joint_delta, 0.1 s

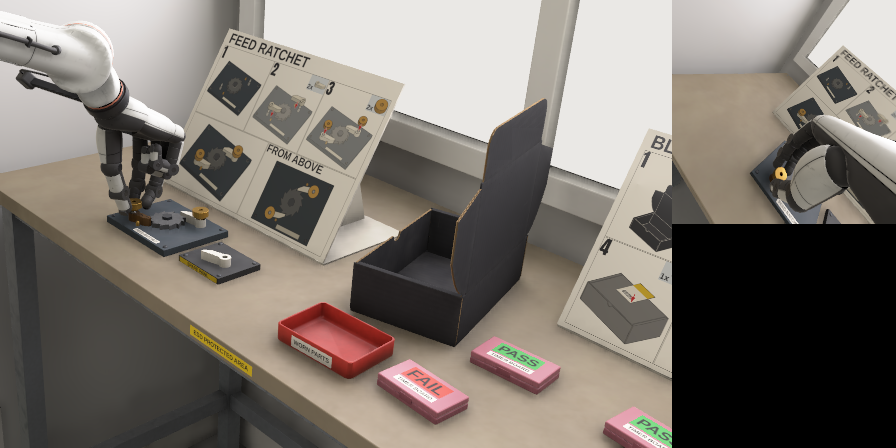R joints 5 13 97 10 43 -47, 698 12 50, 0 -1 -100, 96 30 0, 16, tips 22 47 177, 34 84 178, 9 84 177, -14 61 80, -31 59 72. Torso joints 347. Camera -79 -1116 625, 68 61 -41, 69 -72 7

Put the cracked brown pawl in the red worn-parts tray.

R530536453573602265485t500516495i498491497m500495498r500500500l501500500
